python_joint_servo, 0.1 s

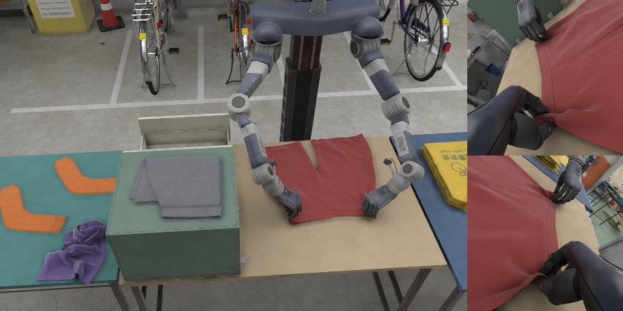R joints 25 69 -96 33 122 -59 -83, 618 -166 825, 0 0 -100, 25 97 0, 0, tips 15 44 122, 21 58 125, 5 57 124, -13 53 122, -27 54 109. L joints 17 62 -57 21 92 -67 -88, 638 159 817, 1 -5 -100, -27 96 -5, 0, tips 17 -44 121, 21 -59 125, 4 -58 125, -12 -53 122, -28 -55 109. Torso joints 620. Base. Camera 1637 -424 2181, -70 3 -71, 6 100 -2
right.servo_j([0.440, 1.210, -1.672, 0.577, 2.137, -1.029, -1.449])
right.gripper.move(0.000)
right.move_thumb(0.015, 0.044, 0.122)
right.move_index(0.021, 0.058, 0.125)
right.move_middle(0.005, 0.057, 0.124)
right.move_ring(-0.013, 0.053, 0.122)
right.move_little(-0.027, 0.054, 0.109)
left.servo_j([0.296, 1.079, -0.991, 0.359, 1.603, -1.172, -1.533])
left.gripper.move(0.000)
left.move_thumb(0.017, -0.044, 0.121)
left.move_index(0.021, -0.059, 0.125)
left.move_middle(0.004, -0.058, 0.125)
left.move_ring(-0.012, -0.053, 0.122)
left.move_little(-0.028, -0.055, 0.109)
torso.move(0.620)
base.move(0.000, 0.000, 0.000)

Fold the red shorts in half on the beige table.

right.servo_j([0.440, 1.210, -1.672, 0.575, 2.136, -1.029, -1.447])
right.move_thumb(0.017, 0.058, 0.116)
right.move_index(0.021, 0.046, 0.121)
right.move_middle(0.005, 0.052, 0.123)
right.move_ring(-0.013, 0.052, 0.121)
left.servo_j([0.293, 1.080, -0.990, 0.350, 1.603, -1.169, -1.538])
left.move_thumb(0.017, -0.050, 0.118)
left.move_index(0.020, -0.051, 0.122)
left.move_middle(0.004, -0.054, 0.123)
left.move_ring(-0.012, -0.055, 0.122)
left.move_little(-0.028, -0.057, 0.110)
